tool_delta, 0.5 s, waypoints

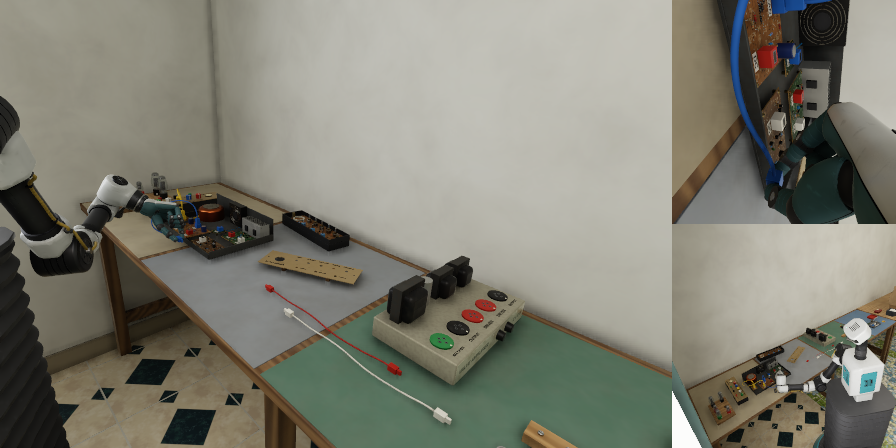R -465 468 1063, 59 69 -41, 58 -1 81, 1, tips 15 34 124, 16 56 125, 7 45 63, -10 42 57, -22 41 51. Base. Camera 522, 2 35 94, 100 -5 0

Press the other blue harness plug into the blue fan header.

R473572479505570509499t502513496i502487495m500500500r500500500l501499500 B500500500
